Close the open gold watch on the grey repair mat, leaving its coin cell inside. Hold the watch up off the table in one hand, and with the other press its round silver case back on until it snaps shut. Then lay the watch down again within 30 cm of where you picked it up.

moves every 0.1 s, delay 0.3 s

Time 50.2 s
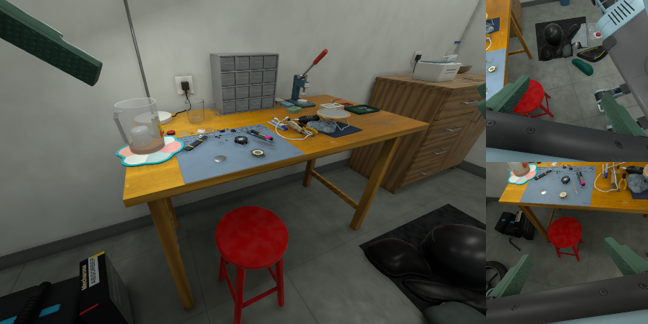C531 R580520318449567554571498570110e644548268 L471512281578560517504523403110e391540243

hold
R499505502
R498512506499500499500
R495523511
R492535517498500498500
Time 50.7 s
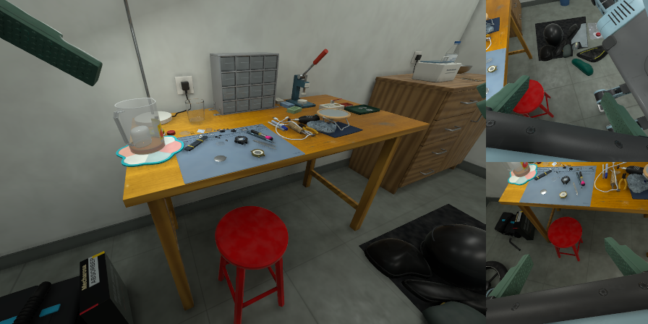C531 R580521319449567554571498570110e644548268 L471512281578560517504523403110e391540243

R491543520497500497500
R491546521497499497500
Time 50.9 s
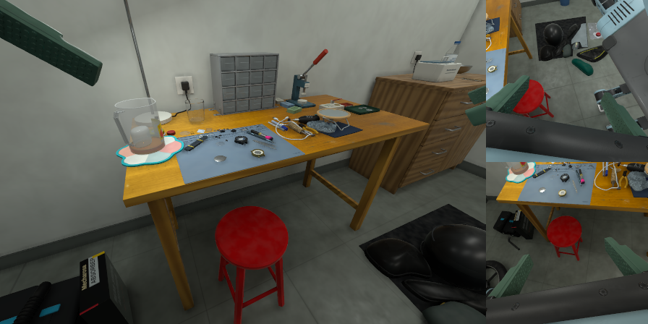C531 R578526321449568553571498570110e644550267 L471512281578560518504523403110e391540243

R491546522498499498500
R491546522498500498497
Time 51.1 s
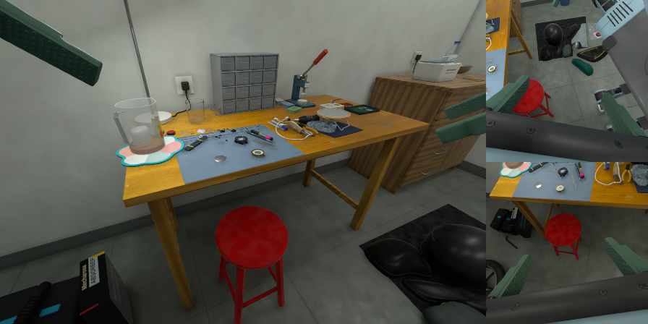C531 R576535325451571551571498570110e645552265 L471512281578560517504523403110e391540243

R488543523497500497500
R483537525497500497492
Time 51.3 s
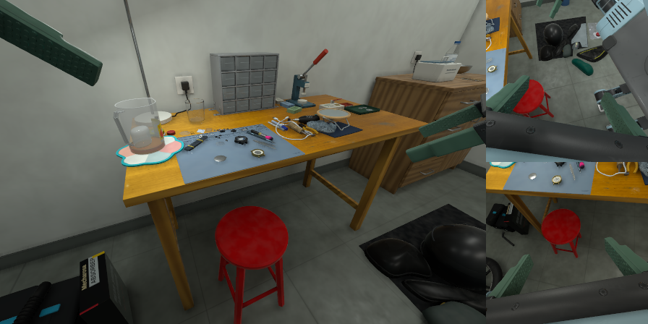C531 R574545330452572549571499571110e645554264 L471512281578561518504523403110e391540243

R475526527496500496500
R468516530495500496492
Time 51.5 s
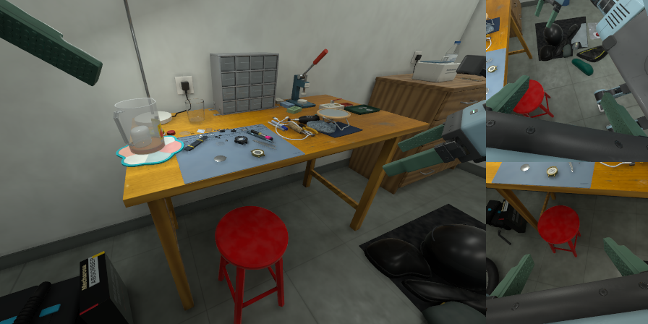C531 R572555335454575548571499571107e645554264 L471512281578561518504523403110e391540243

R463509532495500496500
R461506533496499495491
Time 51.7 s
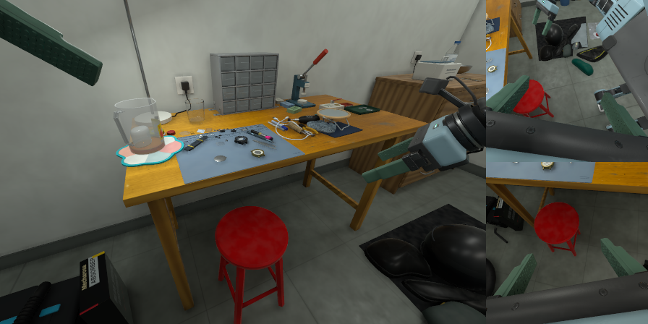C531 R567562341456577545570499571099e643550270 L471512281578561518504523403110e391540243

R460504533496499495500e465473545
R459504533495500495492e459477544
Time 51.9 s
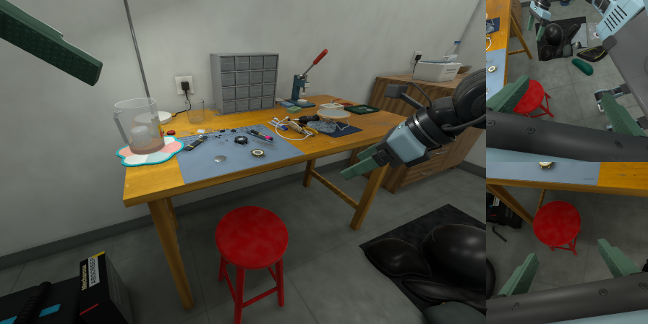C531 R559564349458581542570500571091e638543279 L471512281578561518504523403110e391540243

R459505533495500495500e455480541
R459504533496500495491
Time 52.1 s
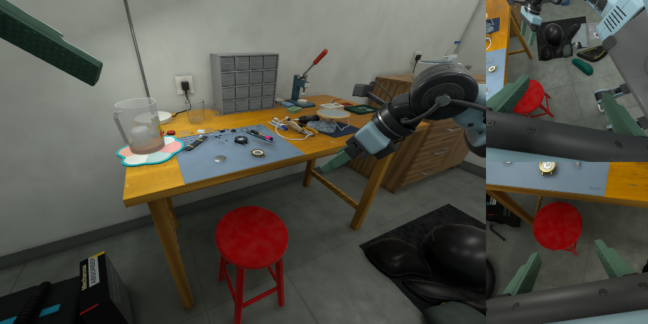C531 R550565356461584539569499572082e631537289 L471512281578561518504523403110e391540243

R459504533495500495500
R459504533495500495492
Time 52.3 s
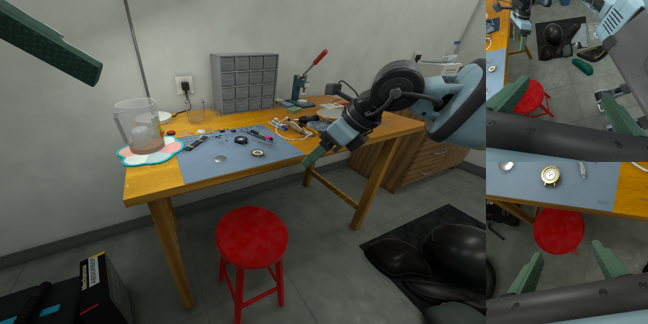C531 R541567363465587535569499572074e621533299 L471513281578561517504523403110e391540243

R460503532496499496500
R461503531496499496497e440497522
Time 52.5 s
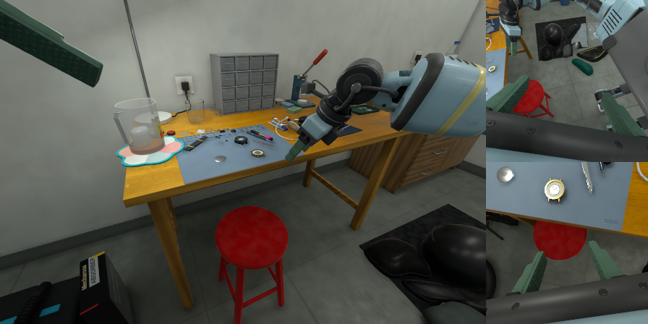C531 R532568371468590531569500572065e609529306 L471513281578561518504523403110e391540243

R468503526497500496500e446502517
R477502518498500497500
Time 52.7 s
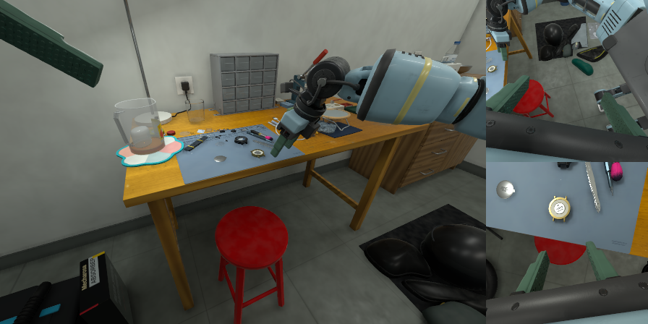C531 R524569378471592527569500573057e597527312 L471513281578561517504523403110e391540243

R487499510499500499500
hold
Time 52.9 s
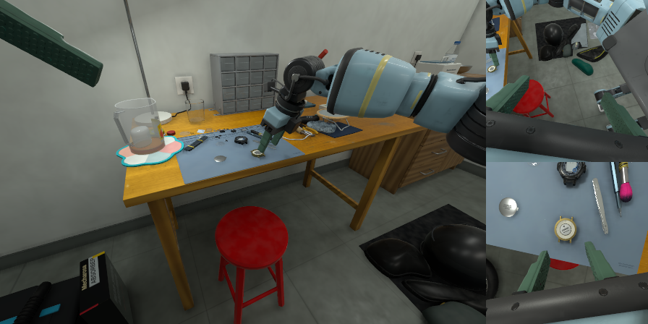C531 R517570384474593524568500573054e584527316 L471512281578561517504523403110e391540243

R499500500
hold
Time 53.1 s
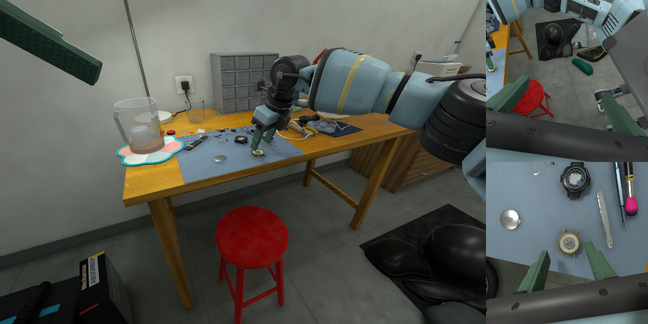C531 R514569386475594523568500573054e578527317 L471512281578561517504523403110e391540243

hold
R497500500501500501500
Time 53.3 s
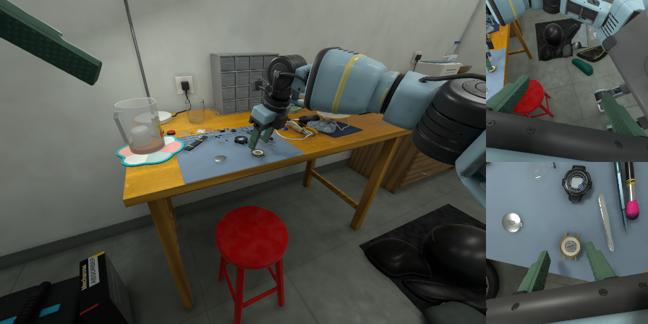C531 R513570386475594523568500573054e578527317 L471512281578561517504523403110e391540243

R491500499502499502497
R482500497504498505500
R473499495506497508496
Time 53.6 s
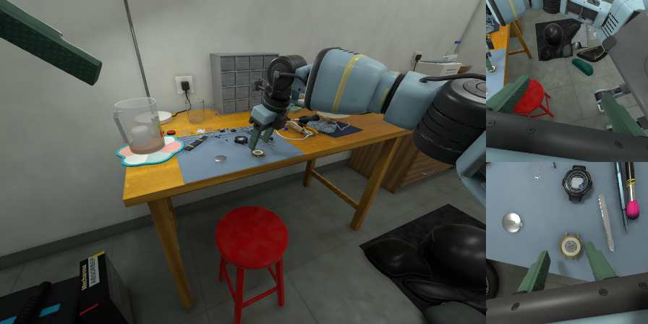C531 R513569386475594524568500573054e578527317 L471512281578560517504523403110e391540243

R467499494507496510500
R462499493508495511500
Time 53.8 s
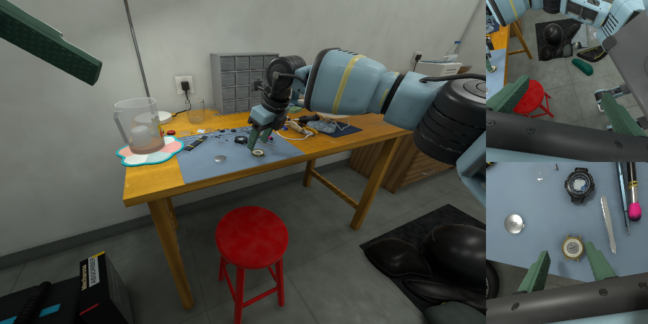C531 R510569386472593525568500574051e578527317 L471512281578560517504523403110e391540243

R461499493509495511500e498507502
R464499493509496510500e497508502
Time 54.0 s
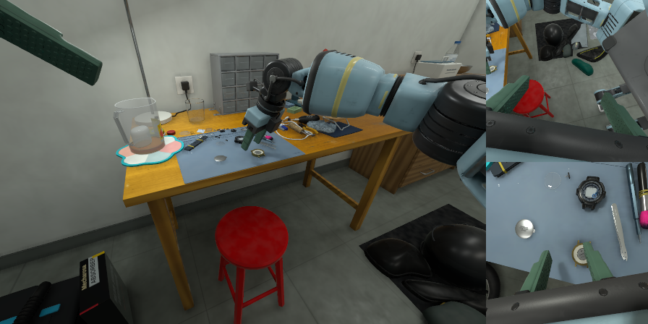C531 R504569385466589529566501575049e579528317 L471512281578560517504523403110e391540243

R472499494506497508500
R481497496504498506497
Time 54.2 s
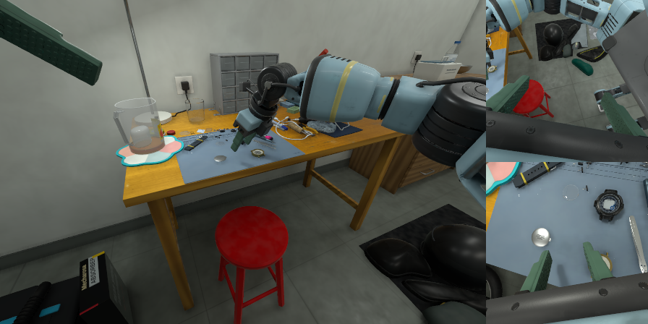C531 R493568383455583535562501579049e578528317 L471512280578560518504523403110e391540243

R490502498502499503497
R496501500501499501500
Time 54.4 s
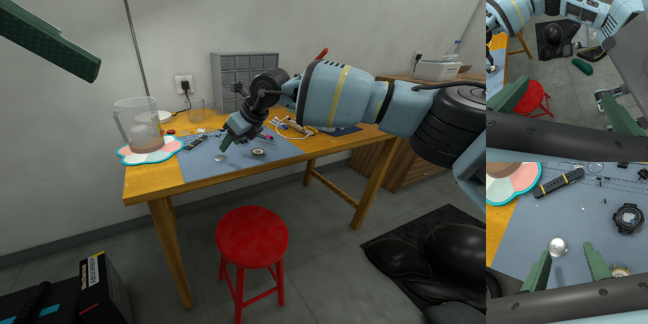C532 R487569382451579537560500580049e577530318 L471512281578560517504523403110e391540243

hold
hold
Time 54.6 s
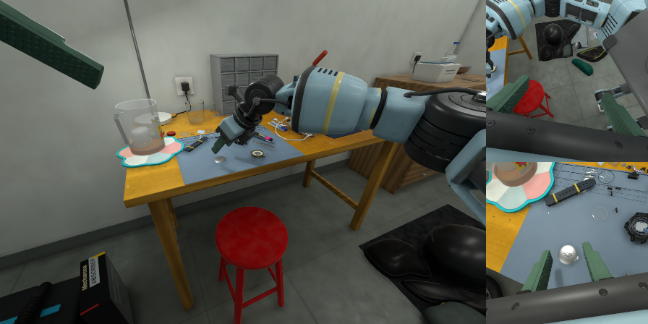C531 R484569382448576538559500580046e577531318 L471513281578560518504523403110e391541243

hold
hold
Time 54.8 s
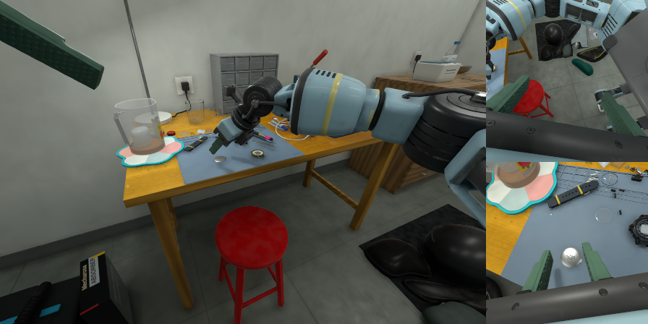C531 R484570381447576539559500581046e577531318 L471513281578560517504523403110e391541243

hold
R500504501
R499509502
R497514502
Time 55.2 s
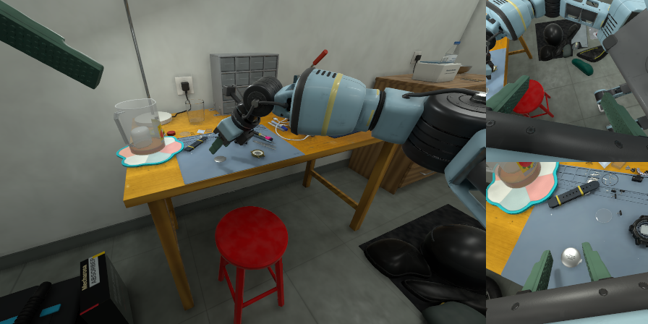C531 R484569381447576539559500581046e577531318 L471513281578560517504523403110e391541243

R497515502
R498514501
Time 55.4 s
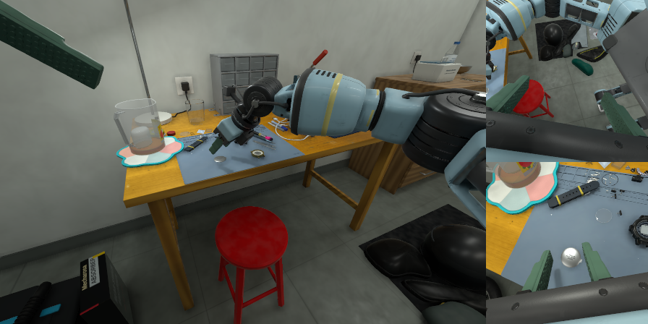C531 R484571382447576539559500581046e576532318 L471513281578560518504523403110e391541243

R499511500
R500507500
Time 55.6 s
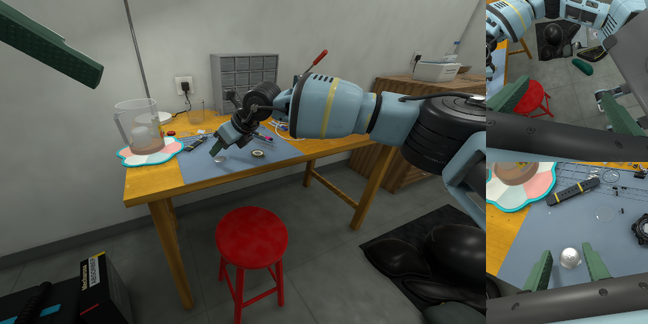C531 R483574382447576538559500581046e576533319 L471513281578560517504523403110e391541243

R500504500
hold
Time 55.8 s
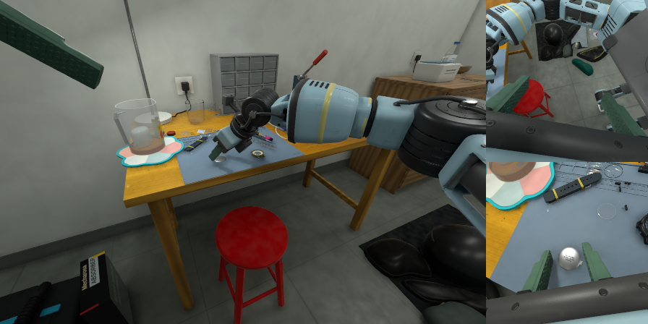C531 R482577382447576538559500581046e575534319 L471513281578560517504523403110e391541243

R500502500
hold
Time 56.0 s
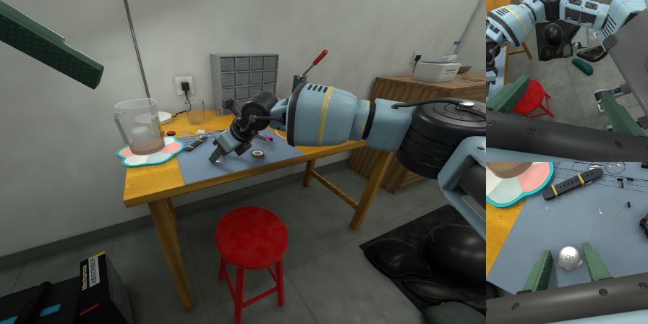C531 R482578382447576539559500581046e576534319 L471513281578560517504523403110e391541243

hold
R500501500
R501500500500500500460
R501500500500500500460
R500500500500500500461
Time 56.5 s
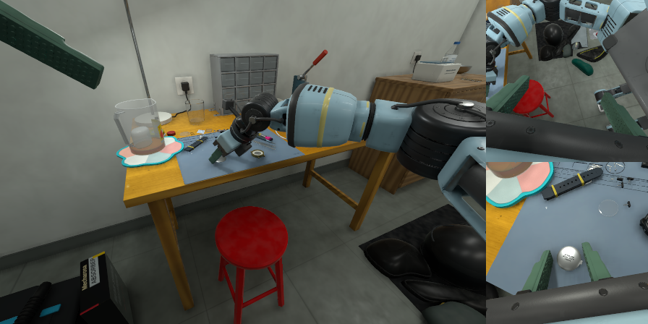C531 R482578382447575539559500581046e576534319 L471513281578560517504523403110e391541243

hold
hold
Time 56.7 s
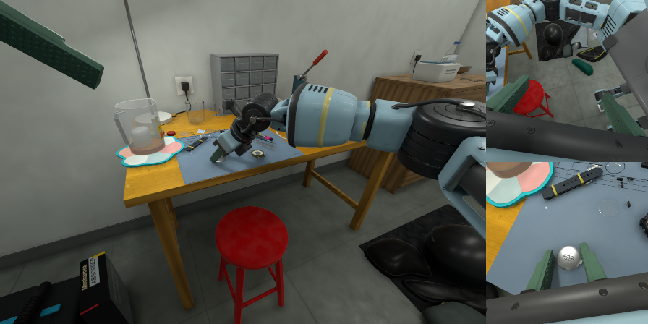C531 R483578382447575539559500581036e576534319 L471513281578560517504523403110e391541243

hold
R500499500
R501496500500501500500
R503492500500502500500e502499500
R507490501500505500500
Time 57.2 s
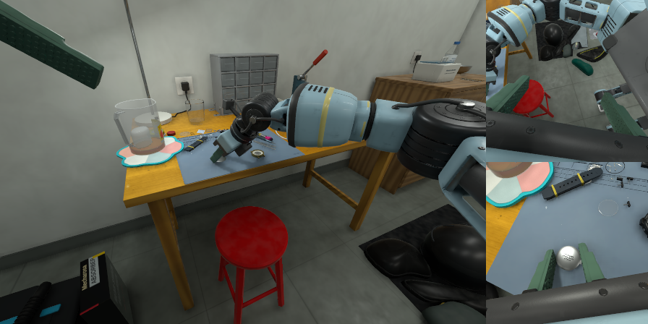C531 R483578382447575539559500581036e576534319 L471513281578560517504523403110e391541243

R510491501500509500500
R512493501500513500500
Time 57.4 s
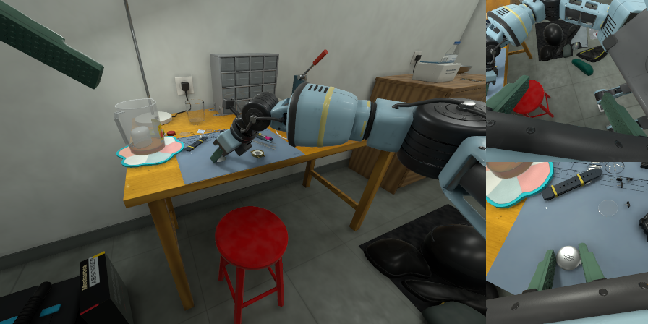C531 R483577382447575539560500580036e576534319 L471513281578560518504523403110e391541243

R515497502500517500500
R516499503500518500500
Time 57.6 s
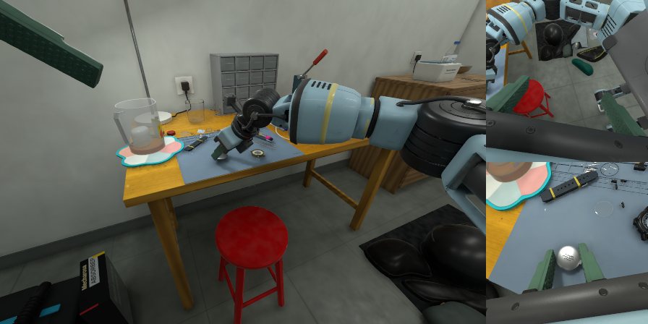C532 R485574382449575542564500577036e578532318 L471513281578561517504523403110e391540243

R516499502500518500500
R516498501500518499500e501493498
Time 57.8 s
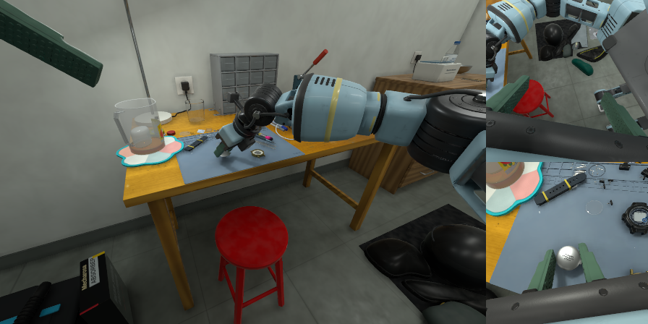C531 R488573383454575547572500570036e579529317 L471513281578560517504523403110e391540243

R516498501500518499500e501495498
R515499501500517500500
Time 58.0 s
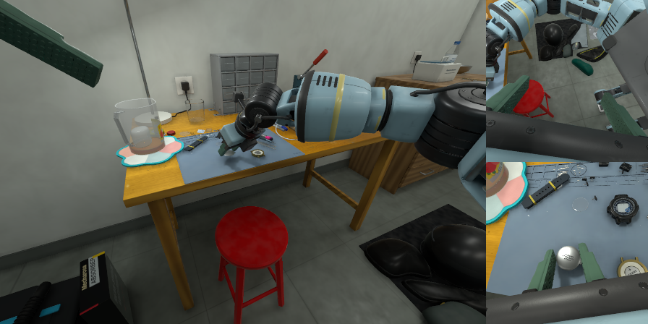C531 R491573383461575553581500559036e580527317 L471513281578560517504523403110e391540243

R514500501500516500500
R511498501500512500500
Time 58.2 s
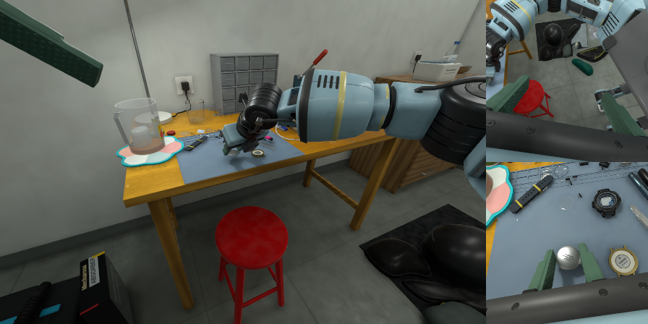C531 R495572383469575558588500547036e580526316 L471513281578560517504523403110e391541243

R507499500500508499500
hold
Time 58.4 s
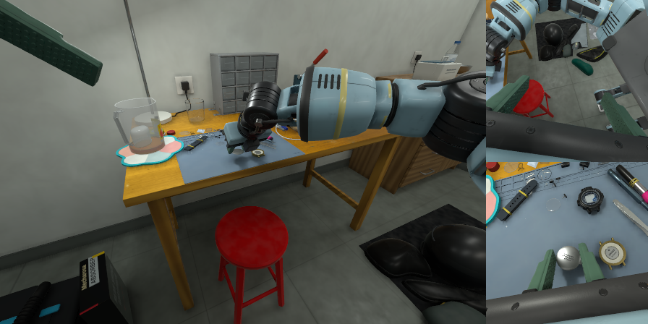C531 R498572383477575561594500535036e580524316 L471512281578560517504523403110e391540243

R501500500500501500500
hold
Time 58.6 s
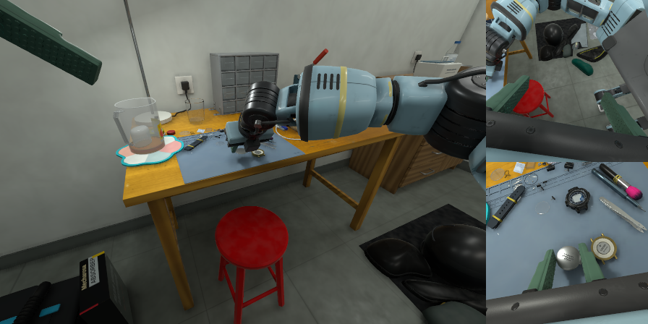C531 R500571384482575563596500528036e579523316 L471512281578560517504523403110e391540243

R500500500
hold
